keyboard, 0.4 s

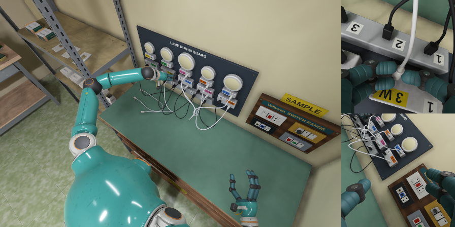R 240 765 178, 2 -7 100, 52 -85 -7, 79, tips 0 -48 146, 12 47 147, -12 48 147. L -70 825 835, 45 72 53, -87 23 43, 6, tips 0 13 129, 12 -9 130, -12 -11 130. Base. Camera 1024, -6 83 55, 100 7 0

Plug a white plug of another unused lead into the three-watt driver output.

L> d2 r5 w5 x6 thumb 0 -5 -2 index 0 3 -2 middle 0 3 -2
